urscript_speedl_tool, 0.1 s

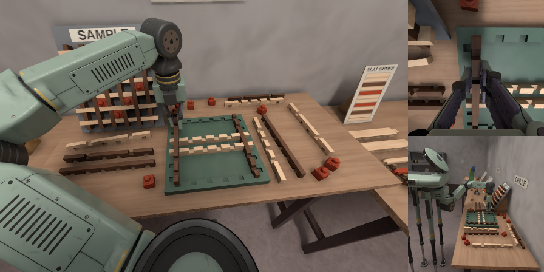R -95 347 390, 0 100 0, 99 0 12, 13. Base. Head -7 47. Camera 416, 0 73 68, 100 0 0

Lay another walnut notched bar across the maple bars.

speedl(in_tool([0.000, 0.000, 0.000, 0.00, 0.00, 0.00]), a=5)
rq_move(242)
set_base([0.000, 0.000, 0.00])
set_head([0.00, 0.00])
